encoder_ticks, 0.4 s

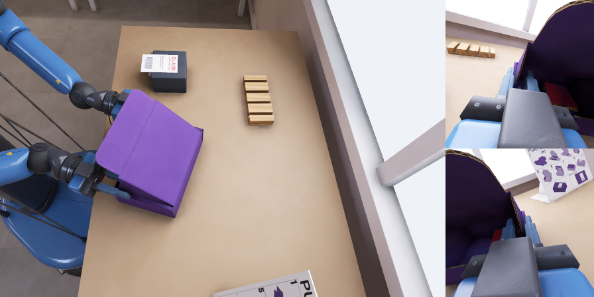R joints -43 -18 87 -102 -54 118, 454 -109 103, 99 -16 -4, -17 -98 -8, 25. L joints -26 -19 88 -131 -27 140, 482 108 102, 99 -10 -4, -9 -99 7, 26. Torso joints 773. Base. Camera 659 -323 769, 1 48 -88, 99 14 8
1559,1849,3036,883,1431,3394,25,1758,1833,3046,554,1741,3637,26,773,0,0,2048

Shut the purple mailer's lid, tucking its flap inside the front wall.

1501,1819,3068,916,1377,3378,26,1742,1789,3089,587,1734,3610,26,773,0,0,2048
